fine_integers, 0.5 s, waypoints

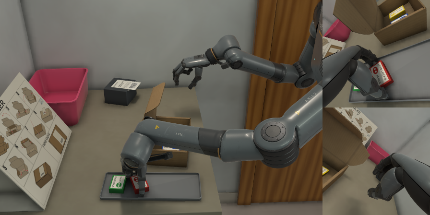R 569 -179 943, 35 4 -94, 93 12 35, 39, tips 16 19 124, 26 75 125, 6 74 125, -13 40 66. L 655 254 806, -1 0 -100, -48 88 1, 83, tips 16 3 124, 28 -96 125, 6 -97 125, -13 -40 67. Base. Camera 394 1103 1577, 18 -85 -50, -98 -19 -3
56901,-17865,94327,19027,21551,3813,3881,1635,1929,12393,2607,7477,12475,560,7444,12497,-1310,4007,6625,65458,25367,80568,7784,-30369,-58,8268,1620,272,12355,2811,-9641,12496,560,-9651,12482,-1312,-4040,6666,0,0,0

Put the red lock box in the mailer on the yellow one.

56867,-17870,94387,19022,21548,3819,3898,1643,1958,12393,2566,7440,12471,560,7411,12503,-1335,3991,6575,65456,25377,80436,7798,-30391,-60,7331,1720,-228,12355,2808,-9211,12503,560,-9151,12482,-1314,-4036,6634,-4,0,-3
